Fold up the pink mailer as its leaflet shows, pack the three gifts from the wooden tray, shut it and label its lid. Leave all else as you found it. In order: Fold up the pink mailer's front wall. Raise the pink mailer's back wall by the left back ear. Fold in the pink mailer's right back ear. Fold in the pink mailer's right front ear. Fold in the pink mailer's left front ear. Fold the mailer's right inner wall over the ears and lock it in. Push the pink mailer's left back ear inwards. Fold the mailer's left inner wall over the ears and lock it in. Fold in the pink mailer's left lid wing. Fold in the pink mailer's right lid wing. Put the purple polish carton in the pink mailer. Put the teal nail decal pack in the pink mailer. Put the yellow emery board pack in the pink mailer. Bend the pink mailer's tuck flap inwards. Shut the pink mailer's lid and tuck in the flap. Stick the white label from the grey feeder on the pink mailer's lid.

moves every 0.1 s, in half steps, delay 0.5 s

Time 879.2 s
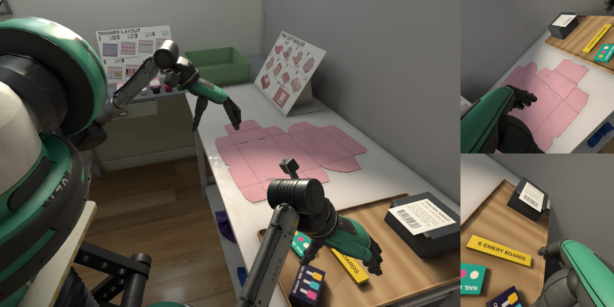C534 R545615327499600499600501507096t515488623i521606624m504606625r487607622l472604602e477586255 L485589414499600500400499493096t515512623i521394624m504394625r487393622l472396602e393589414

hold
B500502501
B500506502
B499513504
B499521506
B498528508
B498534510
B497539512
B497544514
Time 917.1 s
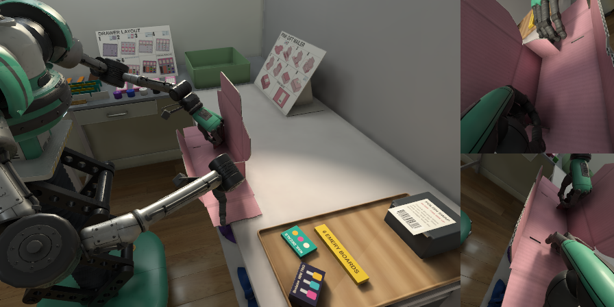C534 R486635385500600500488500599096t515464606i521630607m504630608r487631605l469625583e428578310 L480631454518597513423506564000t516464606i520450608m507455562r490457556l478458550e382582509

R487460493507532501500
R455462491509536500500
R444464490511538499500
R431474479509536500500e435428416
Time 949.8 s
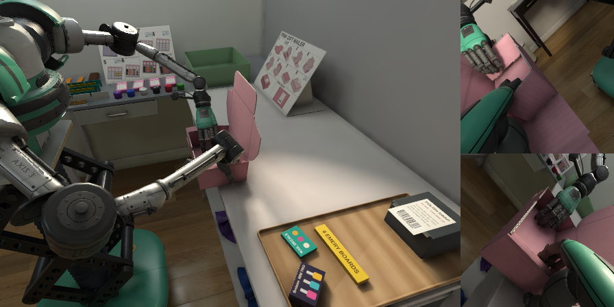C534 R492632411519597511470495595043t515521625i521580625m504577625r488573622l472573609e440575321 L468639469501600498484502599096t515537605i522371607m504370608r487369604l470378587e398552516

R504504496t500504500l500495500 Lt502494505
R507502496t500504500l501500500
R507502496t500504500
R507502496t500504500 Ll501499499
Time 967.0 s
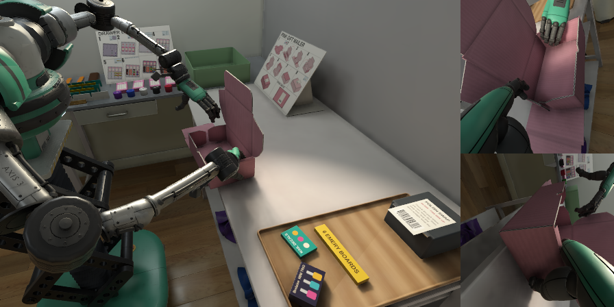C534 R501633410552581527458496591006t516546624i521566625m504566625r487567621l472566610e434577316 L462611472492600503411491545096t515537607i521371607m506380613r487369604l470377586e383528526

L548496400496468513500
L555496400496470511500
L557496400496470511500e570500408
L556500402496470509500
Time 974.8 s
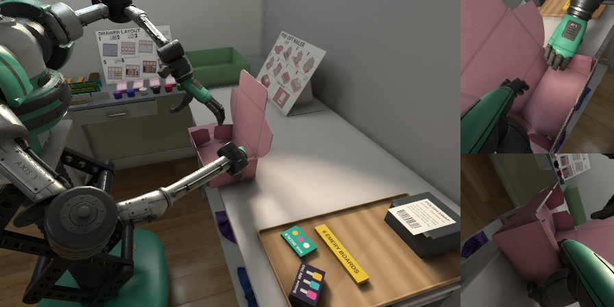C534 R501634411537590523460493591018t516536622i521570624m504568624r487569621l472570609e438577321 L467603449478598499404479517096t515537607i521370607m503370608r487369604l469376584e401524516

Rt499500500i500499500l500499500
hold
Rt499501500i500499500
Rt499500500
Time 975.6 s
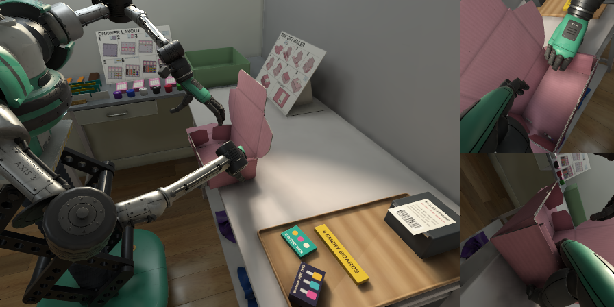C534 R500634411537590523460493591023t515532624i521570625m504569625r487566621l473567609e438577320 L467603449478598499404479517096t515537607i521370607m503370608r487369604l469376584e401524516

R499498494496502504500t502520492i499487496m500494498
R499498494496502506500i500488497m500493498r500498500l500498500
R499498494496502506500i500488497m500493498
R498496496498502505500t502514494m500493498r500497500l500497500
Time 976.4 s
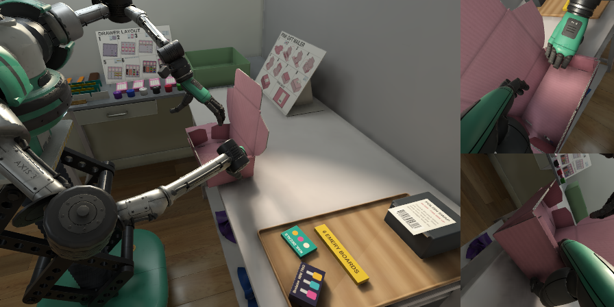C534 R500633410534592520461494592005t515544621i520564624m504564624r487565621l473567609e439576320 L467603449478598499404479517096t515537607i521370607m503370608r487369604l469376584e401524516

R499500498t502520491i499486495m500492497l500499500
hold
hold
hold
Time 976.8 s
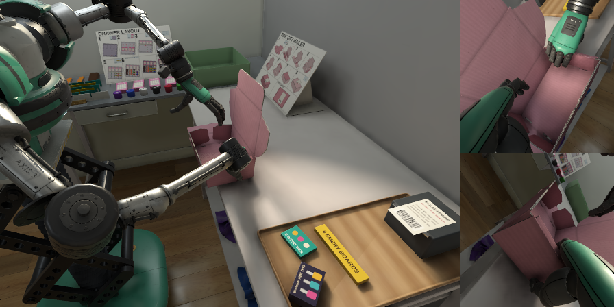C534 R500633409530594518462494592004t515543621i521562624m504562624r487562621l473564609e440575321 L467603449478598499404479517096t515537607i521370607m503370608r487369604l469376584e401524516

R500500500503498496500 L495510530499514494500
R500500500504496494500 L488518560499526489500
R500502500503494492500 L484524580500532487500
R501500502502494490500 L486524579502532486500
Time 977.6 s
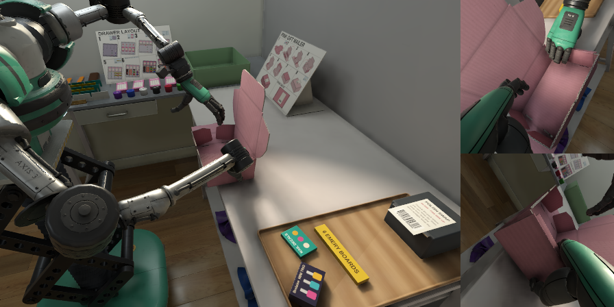C534 R500633409530593520461493592004t515544622i520563624m503562624r488562621l473563609e439576321 L466605454482598500405482525096t515537607i521370607m503370608r488369604l469376584e396525520

R498504501502496495500 L515540548497514495500
R500500500 L508514521
hold
hold
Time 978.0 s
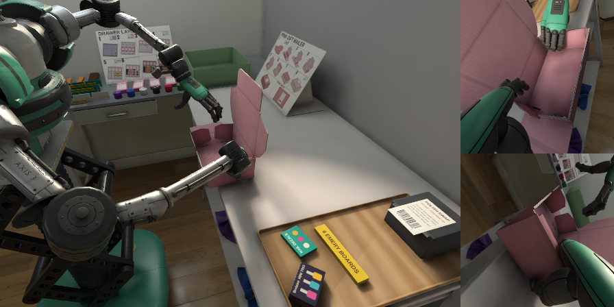C534 R501634409535591523457494590004t516544622i520563624m503562624r488561621l473563609e439576320 L464611472492600504413491549096t515537607i521370607m503370608r488369604l469376584e382530527

hold
hold
Rt501519491i499485495r500498499
L497498499500502500500
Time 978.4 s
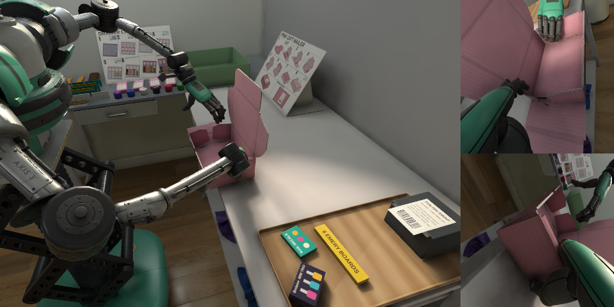C534 R501634409538589525454495589004t516543622i521562624m504561625r488561621l473562609e438576320 L466617480496600503417495556096t515537607i521370607m503370608r488369604l469376584e381533527

L494496496
hold
Rt500518492i500486495r500499500 L497498499
hold
hold
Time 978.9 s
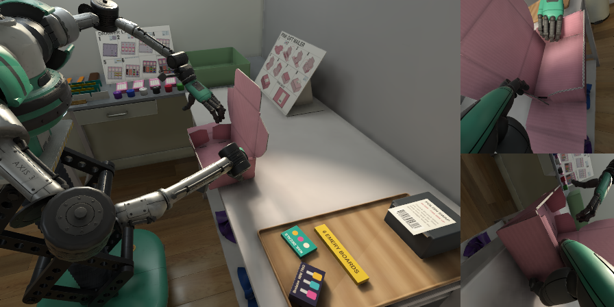C534 R501634409538589525454495589004t516543622i521562624m504561625r488561621l473562609e438576320 L466617480496600503417495556096t515537607i521370607m503370608r488369604l469376584e381533527

R500506500501500497500
R497512499502500495500t500514494i499490496m500493496
R497518499502500495500t499511496i500492497m500494497
R499520498502500495500t499510496
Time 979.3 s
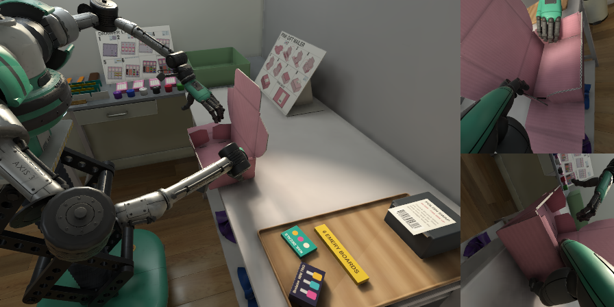C534 R501633409538589525454495589004t516543622i521562625m504561625r488561621l473562609e438576320 L466617479496600503418495557096t515537607i521370607m503370608r488369604l469376584e380533528

R499526498501500493500t499509497m501495498
R498532496t498508497i499494498
Rt501512495i499495499m500498499
R498532496t501511495i499496499
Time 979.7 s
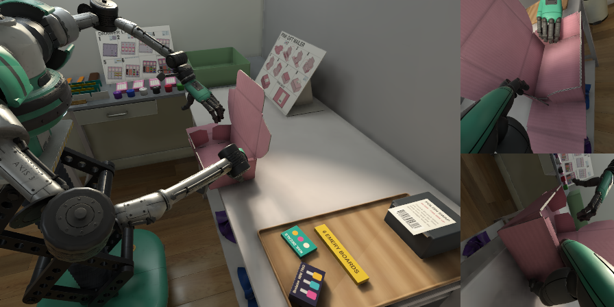C534 R501634409539588526455494589004t516543622i521562624m504561624r488561621l473562609e438577319 L466617479496600503418495557096t515537607i521370607m503370608r488369604l469376584e380533528

Rt501511496
Rt501510496m500498499
hold
R498532496500498491500
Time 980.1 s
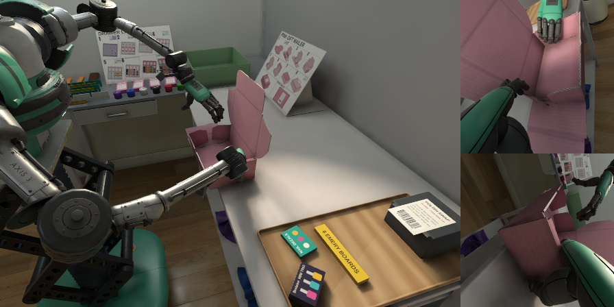C534 R501634409541587527455494589005t516542623i521561624m505561624r488561621l473562609e437577320 L465617479496600503418495557096t515537607i521370607m503370608r488369604l469376584e380533528

R498534496501498488500
R498536496501500488500
R496536496500500487500
R496538496500498487500
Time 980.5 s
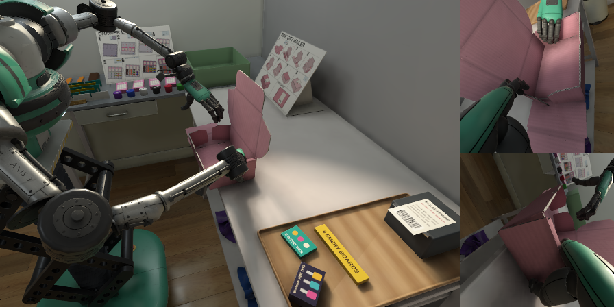C534 R501634409540588526455494589005t515542622i520562624m504561625r488561621l473562609e437577320 L465617479496600503418495557096t515537607i521370607m503370608r488369604l469376584e380533528

hold
hold
hold
R497538495
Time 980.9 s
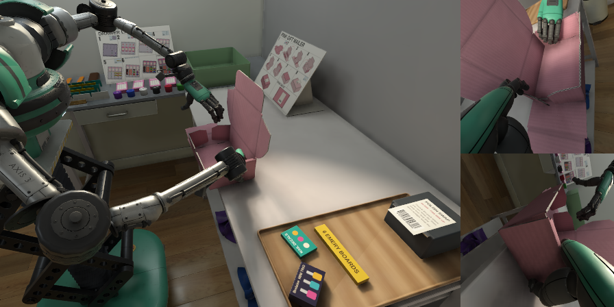C534 R501634409542586527456494589005t516542622i520562624m504562625r488561621l473562609e437578319 L465617479496600503418495557096t515537607i521370607m503370608r488369604l469376584e380533528

R496540493t501517492i500491497m500495498
R498540492t502524488i500488496m500493497r500497499
R498542492i500487496
R499542489t502524488
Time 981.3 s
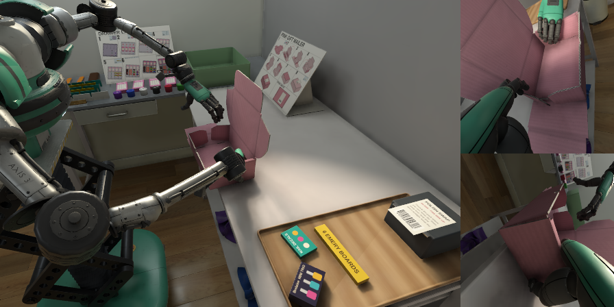C534 R501634409543586527455494589005t517542622i520562624m504562625r488561621l473562609e436578319 L465617479496600503418495557096t515537607i521370607m503370608r488369604l469376584e380533528

R499544489
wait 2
R499536489500498491500t501512495i500493498m500497499r500499500 L497502517500508500500
R499530489t501500500i500499500m500499500r500499500 L489504532497518499500
R498522492t500499500i500501500m500501500r500501500l500501500 L489510539496526497500
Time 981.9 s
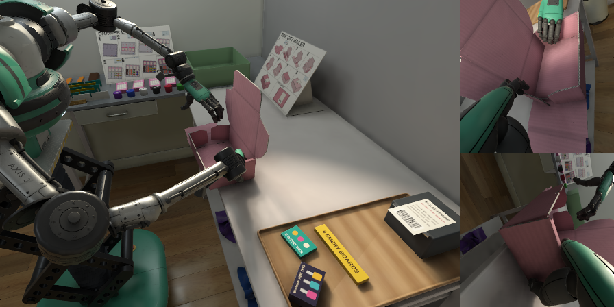C534 R501634409543586527455494589004t517543622i521562624m504562624r487561621l473562609e436578319 L465617479496600503418495557096t515537607i521370607m503370608r488369604l469376584e380533528

R499514494t500499500i500502500m500502500r500502500l500502500 L492516533496532497500
R500506496t499499500i500503500m500503500r500503500l500503500 L497520529496534497500
R498494496501500493500t499498500i500503500m500503500r500503500l500503500 L497520526496534497500
R490460503503508496500t499485501i500509501m500508500r500508500l500510500 L497520524496534497500
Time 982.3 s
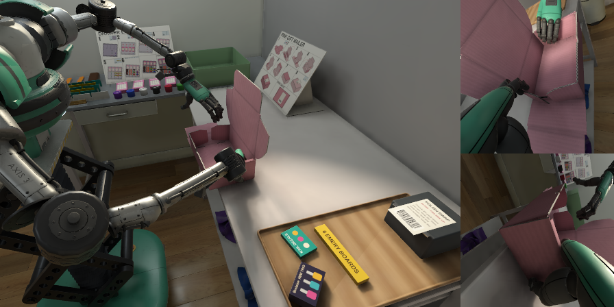C534 R501634409543586527455494589005t517543622i520563624m504562625r487561621l473562609e436578319 L464617482496600503420495560096t515537607i521370607m503370608r488369604l469376584e380533528

R481420507505516502500t499484501i500509501m500506500 L496520522496536497500
R476394505503514505500t499487501i500505500r500505500e503458462 L497520521496536496500e519514493
R474398502498506510500e511456474 L499518521496532496500
R479436520491502518500t499497500i500498500 L500512513498520496500
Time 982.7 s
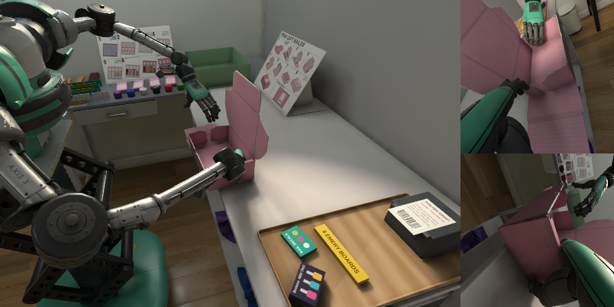C534 R501634408544586527455495589010t517540623i520565624m504565625r487564621l473564609e436577317 L462620488499600501435499576096t515537607i521370607m503370608r488369604l469376584e376538529

R483476542482502527500t500498500 L501506506500508500500
R485506559478502531500
R488520560478502531500
R488552551482502531500
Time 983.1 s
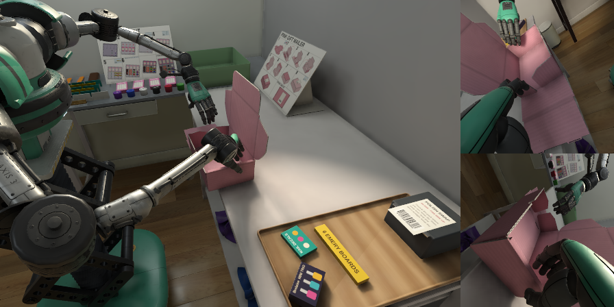C534 R498618409545586524463494593033t515525624i521574625m504571625r487571621l473573609e436573312 L462624492501600498455503589096t515537607i521370607m503370608r488369604l469376584e378542528

R490580539488502529500
R495592521494500519500
R497586508497500508500
R500568500
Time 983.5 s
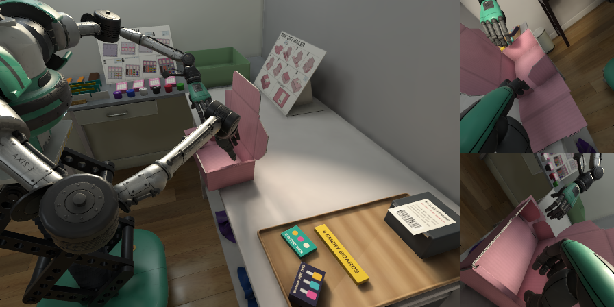C534 R494614417529595513465498594034t515523624i520572625m504571625r487571621l473574609e442569319 L462625493501600497460503592096t515537607i521370607m503370608r488369604l469376584e380543528

R500550500
R501528497
R500528496
Rt500505500i501500500m500499500
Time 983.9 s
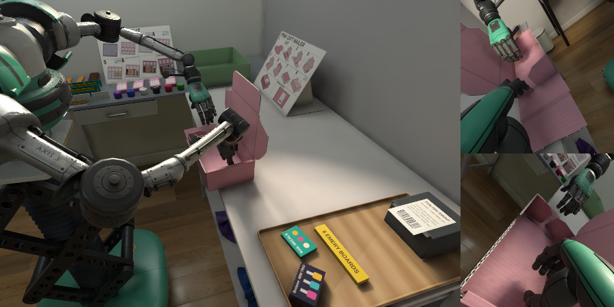C534 R491629423512599505465500594034t515522624i520572625m504571625r487571621l473574609e446573333 L462625494501600497460503592096t515537607i521370607m503370608r488369604l469376584e380543528

Rt501509499i501497500m501498500
Rt501511499
Ri500496500
Rt501509499
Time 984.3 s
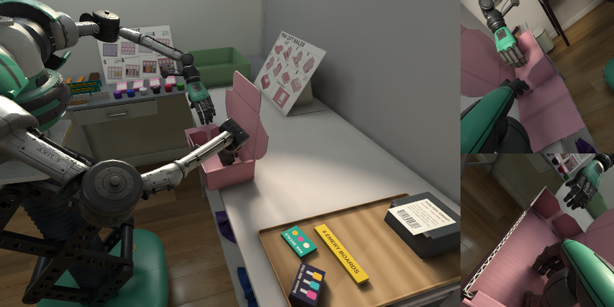C534 R491634423513599505466499594034t515522624i520570624m504571625r487571621l473574609e445576336 L461624493501600497460503592096t515537607i521370607m503370608r488369604l469376584e380542528

R500528496t501505499 L505502502
Rt501502500i500498501m500501500
Rt501499500 L505502502
Rt501498501i500500501
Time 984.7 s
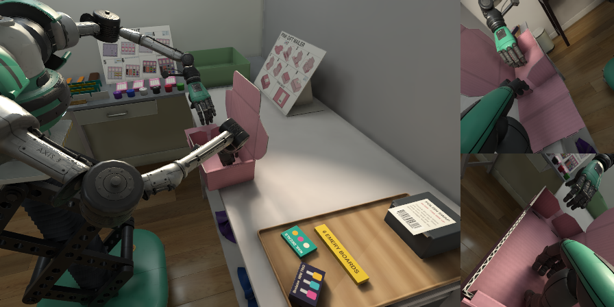C534 R491634424513599505466499594029t515526624i521570624m504569625r487571621l473574609e445576336 L462624493501600497460503592096t515537607i521370607m503370608r488369604l469376584e380543528

Rt501498501i501501501
Rt501497501 L504502500
Ri501502501m500501501 Le496512500
Le491524500
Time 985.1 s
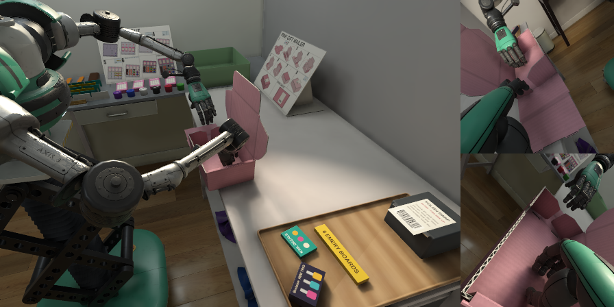C534 R491635424512599506466499594027t515527623i520569625m505570625r487571621l473574609e445576336 L462625494501600497460503592096t515537607i521370607m503370608r488369604l469376584e380543527

Rt500496501 Le487534500
Le486538498
Le485542497
Le484542495
Le487542493
Le488542490
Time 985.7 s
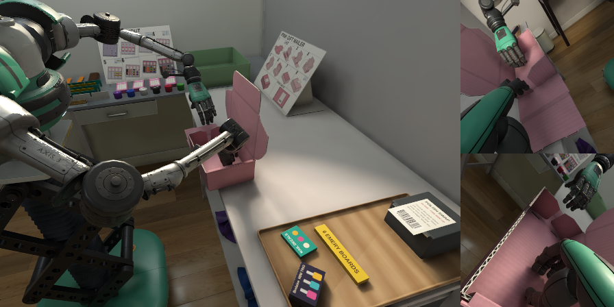C534 R491634424512599506466499594028t515527623i521569625m504571626r487571621l473574609e445576336 L462625494501600497460503592096t515537607i521370607m503370608r488369604l469376584e379545527

Le490544489
Le489546488
Le492548484
Le492548479
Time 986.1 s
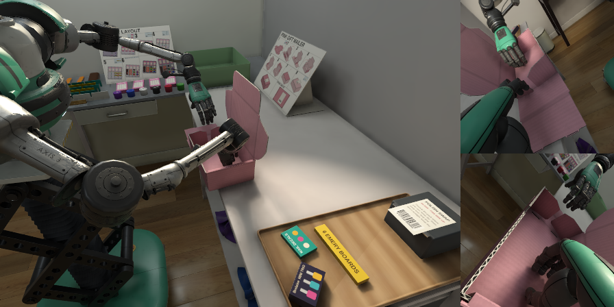C534 R491634424512599506466499594028t515527623i521568625m504571626r487571621l473574609e445576336 L462625494501600497460503592096t515537607i521370607m503370608r488369604l469376584e376553527

L504500500e495550476
Le495554473
Le497556468
Le501556462
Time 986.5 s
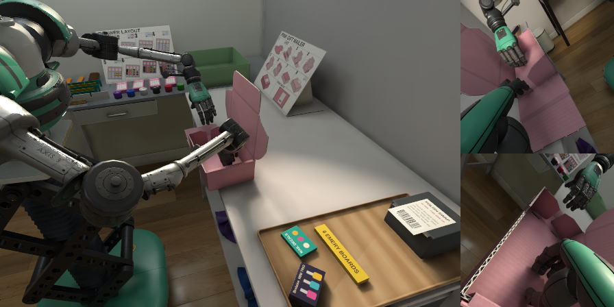C534 R491634424513599506466499594028t515527623i521568625m504571626r487571621l473574609e445577336 L462625494501600497460503592096t515537607i521370607m503370608r488369604l469376584e374562525

Le504556455
Le509556451
Le511556447
L505500502e516552443
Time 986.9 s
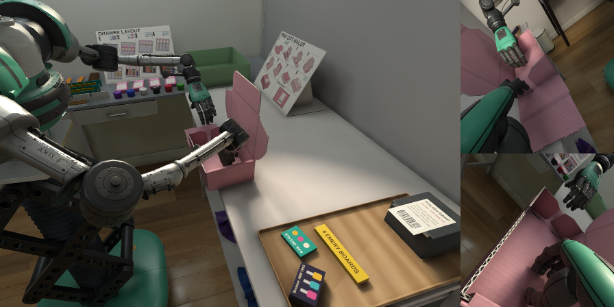C534 R491634424513599506466499594028t515527623i521568625m504571626r487571621l473574609e445577336 L462625493501600497460503592096t515537607i521370607m503370608r488369604l469376584e373575518

Le520548438
L503502501e519536445
Le511520468
hold
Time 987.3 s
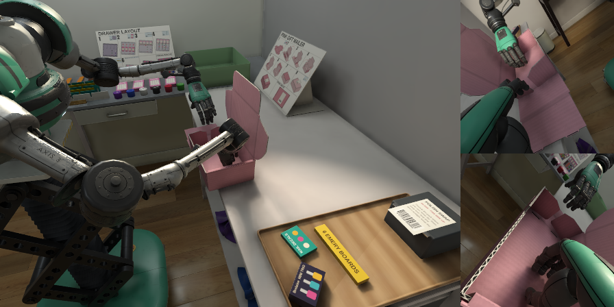C534 R491634424513599506466499594028t515527623i521568625m504571626r487571621l473574609e445576336 L462625493501600497460504592096t515537607i521370607m503370608r488369604l469376584e373583512

hold
hold
R501532493 L512524501503500501500
R501536493 L517546498505500502500
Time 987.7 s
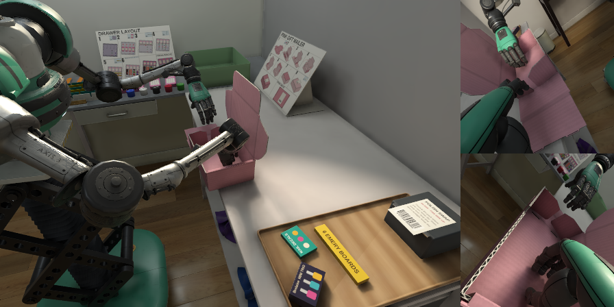C534 R491634424512599506466499594028t515527623i521569625m504571626r487571621l473574609e445576336 L462625494501600496460504592096t515537607i521370607m503370608r488369604l469376584e377593499

L513552487505498502500
L504540473504494503500
L493524454503492501500
L486514442502490499500
L489510429503490496500
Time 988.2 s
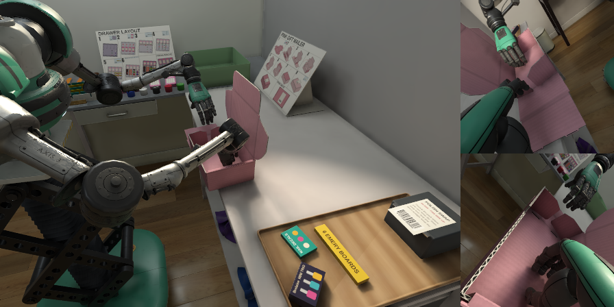C534 R491634424513599506466499594028t515527623i521568625m504571626r487571621l473574609e445576336 L463627494501600498460502592096t515537607i521370607m503370608r488369604l469376584e378593498

L499512427502486495500
L511512425503480492500m501499500
L521510427506472490500
L530508431508468489500
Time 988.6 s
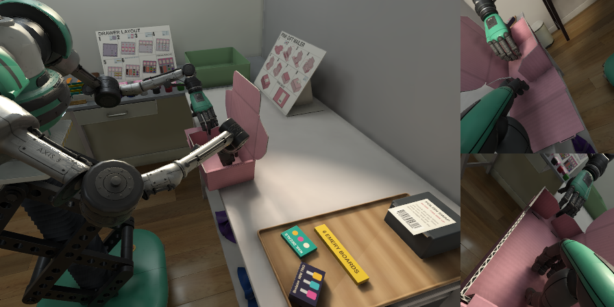C534 R491634424513599506466499594028t515527623i521568625m504571626r487571621l473574609e445576336 L462634487500600501457499590096t515537607i521370607m503370608r488369604l469376584e374597495

L535506442508466489500e494520449
L545506452507466492500i500499500
L550504461505468493500
L538502478503480496500
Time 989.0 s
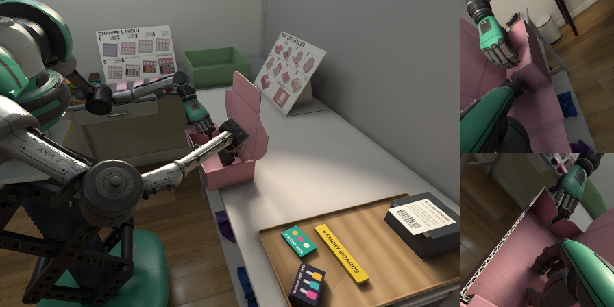C534 R491634424513599506466499594028t515527623i521568624m504571626r487571621l473574609e445576336 L461636475504600503448500585096t515537607i521371607m504370608r487369604l469376584e369601490

L519502493
Ll499498498
L503504501500500500500
hold
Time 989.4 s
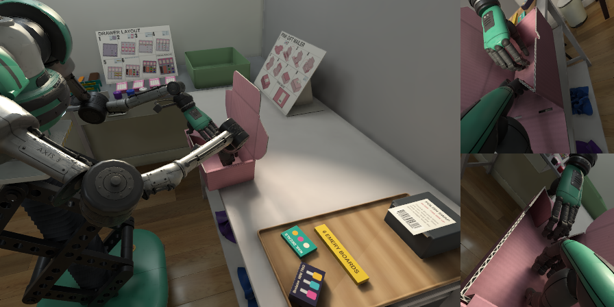C534 R491634424513599506466499594028t515527623i521568624m504571626r487571621l473574609e445576336 L468636463509599510430499571096t515537607i521370607m504369608r488369604l470376585e368605480

Ll500499498
hold
Ll500500499
Ll500500501
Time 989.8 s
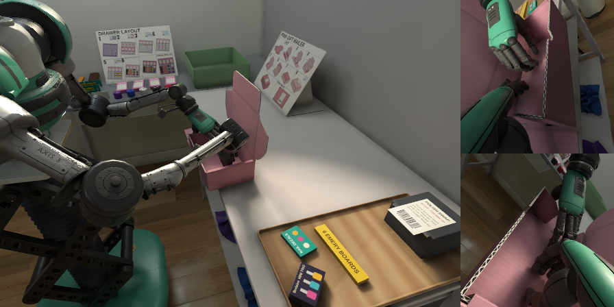C534 R491634424513599506466499594028t515527623i521568624m504571626r487571621l473574609e445576336 L472637460510599512424500564096t515537607i521370607m504369608r488369604l469375584e370605477

L505504502l500499500
Ll500500501
Ll500500499
Ll500500499
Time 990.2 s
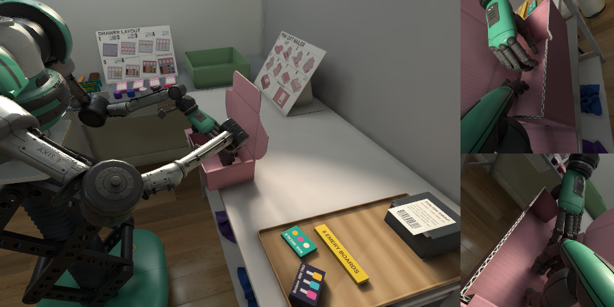C534 R491634424513599506466499594028t515527623i521568624m504571626r487571621l473574609e445576336 L472637460510599512423500564096t515537607i521370607m504369608r488369604l469375582e370605477

Ll500500499
L504504500l500500501
L504492500
L503468501l500501502
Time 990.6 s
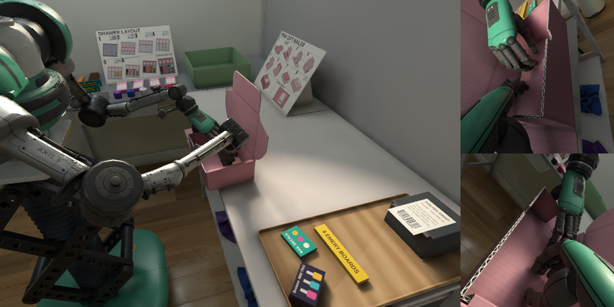C534 R491634424513599506466499594028t515527623i521568624m504571626r487571621l473574609e445576336 L472637460510599512424500564096t515537607i521370607m504369608r488369604l469374583e370605477

L503448501l500501500
L500444500
L500444500
L501442502
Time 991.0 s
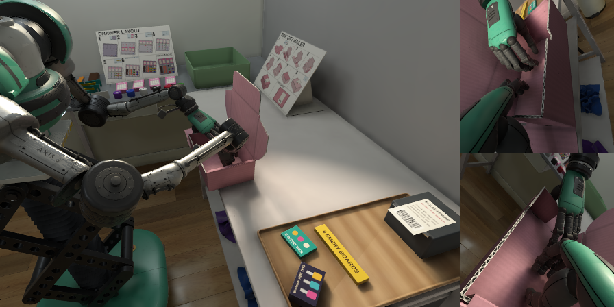C534 R491634424513599506466499594028t515526623i521568624m504571626r487571621l473574609e445576336 L472637460510599512424500564096t515537607i521370607m504369608r488369604l469375583e370605477

L503456501
L503478501
hold
hold
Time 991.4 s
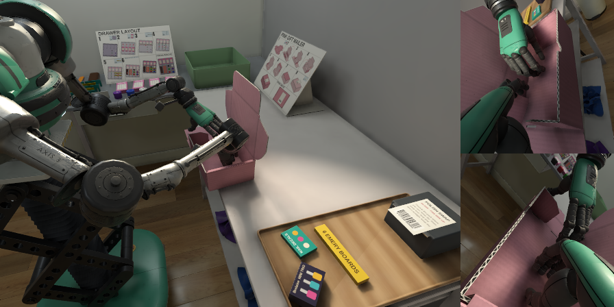C534 R491634424513599506466499594028t515526623i521568624m504571626r487571621l473574609e445576336 L471627460510599512424500564096t515537607i521370607m504369608r488369604l470377586e372604479

hold
hold
hold
L499498507493514499500t500497502i500504503m500503503r500503502l501504504
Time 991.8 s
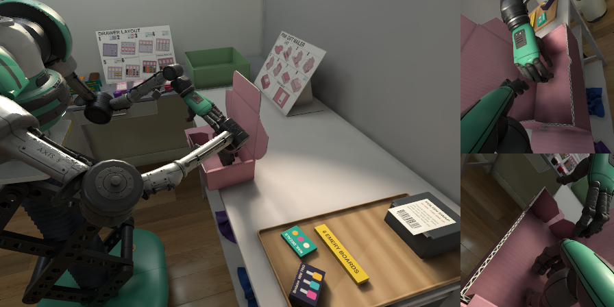C534 R491634424513599506466499594028t515527623i521568624m504571626r487571621l473574609e445576336 L471619460510599512423500564096t515537607i521370607m504369608r488369604l470378586e374604479

L491492513486528498500t500491507i500509508m500509507r500508507l502509509e496498513
L488488520480536497500t500488509i500512510m500513510r500511510l501512511
L487490518478536496500t500490507i500513509m500513509r500511509l500512509
L482498527476532492500t500493505i500514509m500512508r500513508l500505504
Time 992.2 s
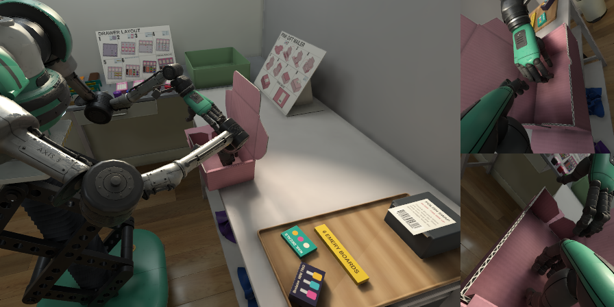C534 R491634424513599506466499594028t515526623i521568624m504571626r487571621l473574609e445576336 L471619460510599512423500564096t515537607i521370607m504369608r488369604l470378586e374604479

L474508538474528489500t500495503i500512507m500512507r500513507l500504503
L465518547473526487500t500496502i500506503m500505503r500505503
L463520550470524486500t500495503i500504502m500504502r500504502
L459526548471520483500t500492504m500502501r500502501
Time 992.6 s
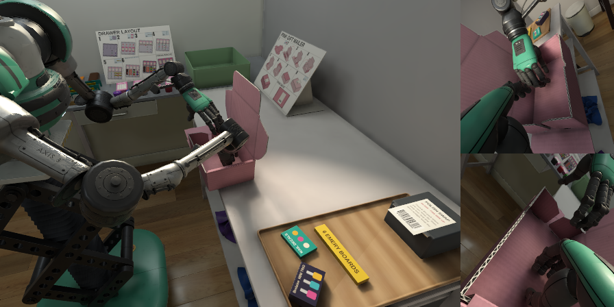C534 R491634424513599506466499594028t515527623i521568624m504571626r487571621l473574609e445577336 L468617462514599500437509577096t515527614i521380616m504380617r488378613l472389598e373603483

L453532544474518484500t500498500i500504501
L437546539479510486500t501500500i500501500e446508487
L422556533486502489500t500497502i501500500e430510477
L413566528488496490500t500488504i500505502m500504501
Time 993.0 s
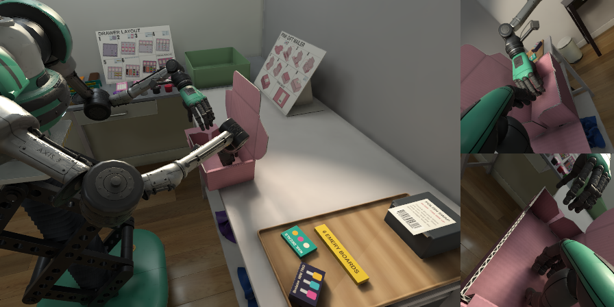C534 R491634424513599506466499594028t515527623i521568624m504571626r487571621l473574609e445577336 L463617467519596482452525584096t515520619i521393623m504392624r488391620l472395602e369603485

L416572525488496490500t500480504i500510503m500506501
L429584518488496490500t500499500i500499500m500499500
L445596510490498489500t500508498i500494498
L471610506491500491500
